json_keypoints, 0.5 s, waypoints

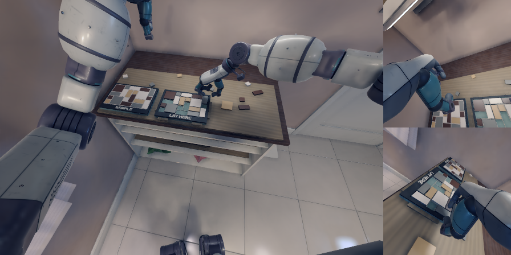R 747 -188 59, 0 0 -100, 29 96 0, 16, tips 24 33 133, 25 84 136, 9 54 93. L 838 48 336, 0 0 -100, -100 0 0, 33, tips 23 -22 138, 24 -95 140, 9 -54 93. Base. Camera 200 -11 615, 54 -9 -84, -16 -99 0
{"right": {"points": [747.0, -188.1, 179.4, 741.4, -205.2, 59.4, 751.7, -170.8, 59.4], "thumb": [24.4, 32.6, 133.2], "index": [25.4, 83.9, 135.6], "middle": [8.9, 54.0, 92.8]}, "left": {"points": [837.6, 48.7, 455.8, 811.3, 48.4, 335.8, 863.9, 48.4, 335.9], "thumb": [23.3, -21.5, 138.4], "index": [23.9, -94.7, 139.7], "middle": [8.6, -54.3, 92.9]}, "base": [0.0, 0.0, 0.000]}

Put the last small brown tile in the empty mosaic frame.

{"right": {"points": [726.6, -367.5, 168.6, 721.7, -385.0, 48.6, 730.4, -350.5, 48.6], "thumb": [24.5, 31.8, 133.2], "index": [25.2, 83.3, 135.5], "middle": [8.9, 54.2, 92.6]}, "left": {"points": [837.4, 48.2, 456.0, 811.0, 48.0, 336.0, 863.9, 48.0, 336.0], "thumb": [23.1, -21.6, 138.2], "index": [24.0, -94.3, 139.7], "middle": [8.6, -54.3, 93.0]}}
